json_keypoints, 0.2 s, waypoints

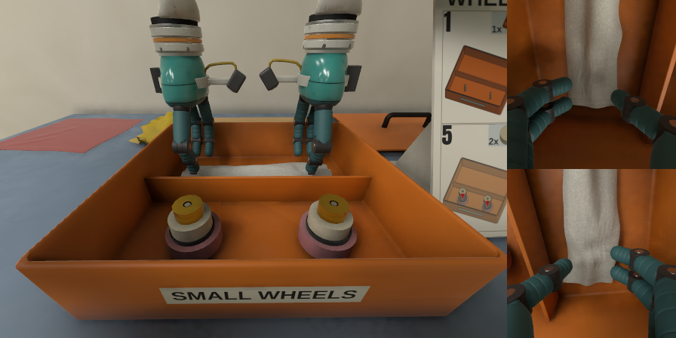R 476 -92 51, 1 0 -100, 100 -4 1, 39, tips 0 -29 146, 12 28 147, -12 28 147. L 481 94 48, 0 0 -100, -100 2 0, 40, tips 0 29 145, 12 -28 147, -12 -28 147. Base. Head 0 32. Camera 198 0 198, 85 0 -53, 0 -100 0
{"right": {"points": [474.7, -91.6, 171.0, 446.0, -90.9, 50.7, 505.3, -93.1, 51.2], "thumb": [0.0, -28.8, 145.6], "index": [11.5, 27.5, 147.2], "middle": [-11.5, 27.6, 147.1]}, "left": {"points": [480.5, 93.4, 167.8, 450.8, 94.5, 47.7, 510.7, 93.2, 47.8], "thumb": [0.0, 29.1, 145.1], "index": [11.5, -27.8, 146.7], "middle": [-11.5, -28.0, 146.5]}, "base": [0.0, 0.0, 0.000], "head": [-0.001, 0.560]}

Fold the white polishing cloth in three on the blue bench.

{"right": {"points": [474.2, -91.6, 164.0, 446.2, -90.9, 43.7, 505.1, -93.1, 44.4], "thumb": [0.0, -28.9, 145.6], "index": [11.5, 27.6, 147.1], "middle": [-11.5, 27.7, 147.0]}, "left": {"points": [479.0, 93.4, 162.5, 449.3, 94.6, 42.4, 509.2, 93.2, 42.5], "thumb": [0.0, 28.5, 145.1], "index": [11.5, -27.7, 146.4], "middle": [-11.5, -27.6, 146.5]}, "base": [0.2, 0.2, 0.000], "head": [0.001, 0.560]}
